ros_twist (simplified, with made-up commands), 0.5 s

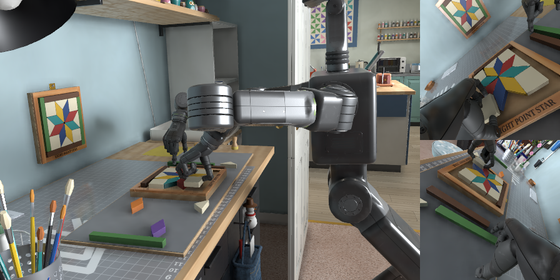R 592 -174 911, -1 -12 -99, 12 99 -12, 57, tips 15 -3 124, 15 97 126, 6 43 74, -10 40 66, -21 39 60. L 429 126 917, 0 0 -100, -100 -1 0, 28, tips 16 -18 107, 16 -77 108, 6 -46 63, -10 -43 56, -22 -42 51. Base. Camera 56 1191 1302, 28 -93 -22, -96 -28 -4

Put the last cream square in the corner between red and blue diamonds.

right_twist: {linear: {x: -0.001, y: -0.034, z: 0.002}, angular: {x: 0.00, y: 0.00, z: 0.00}}
right_gripper: {position: 0.057}
right_thumb: {thumb_x: 0.000, thumb_y: 0.000, thumb_z: 0.000}
right_index: {index_x: 0.000, index_y: 0.000, index_z: 0.000}
right_middle: {middle_x: 0.000, middle_y: 0.000, middle_z: 0.000}
right_ring: {ring_x: 0.000, ring_y: 0.000, ring_z: 0.000}
right_little: {little_x: 0.000, little_y: 0.000, little_z: 0.000}
left_twist: {linear: {x: 0.011, y: -0.005, z: -0.005}, angular: {x: 0.00, y: 0.00, z: 0.00}}
left_gripper: {position: 0.013}
left_thumb: {thumb_x: 0.000, thumb_y: 0.000, thumb_z: 0.000}
left_index: {index_x: 0.000, index_y: 0.000, index_z: 0.000}
left_middle: {middle_x: 0.000, middle_y: 0.000, middle_z: 0.000}
left_ring: {ring_x: 0.000, ring_y: 0.000, ring_z: 0.000}
left_little: {little_x: 0.000, little_y: 0.000, little_z: 0.000}
cmd_vel: {linear: {x: 0.000, y: 0.000}, angular: {z: 0.000}}
